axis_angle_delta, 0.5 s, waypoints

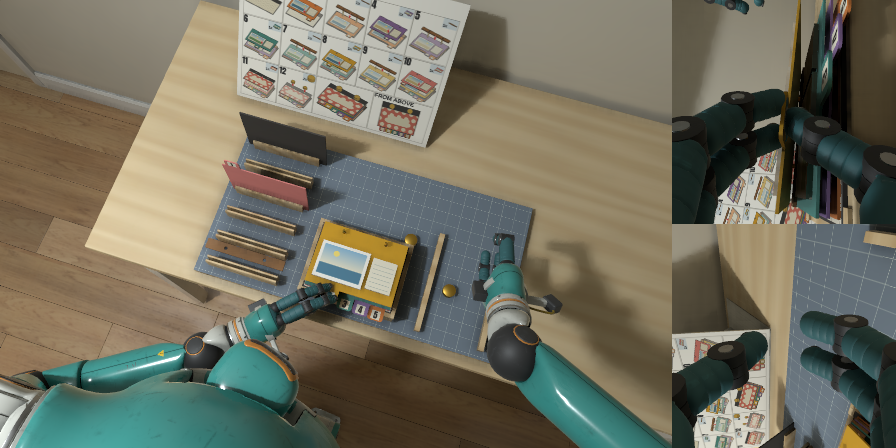R 466 -298 966, 76 11 -64, -63 -10 -77, 19, tips 0 -18 146, 12 17 147, -12 17 146. L 318 -49 893, 68 -73 4, 0 -6 -100, 0, tips 0 7 145, 12 -6 146, -12 -5 146. Base. Camera 164 -121 1839, 29 10 -95, 31 -95 0

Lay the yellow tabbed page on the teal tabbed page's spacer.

right position: 0.0 0.0 0.0; gripper: 1.9; thumb: 0.0 0.0 -0.1; index: 0.0 0.0 -0.1; middle: 0.0 0.0 0.0
left position: 0.0 0.0 0.0; gripper: 0.8; thumb: 0.0 0.8 0.0; index: 0.0 -0.7 0.0; middle: 0.0 -0.8 0.0
base: 0.0 0.0 0.0
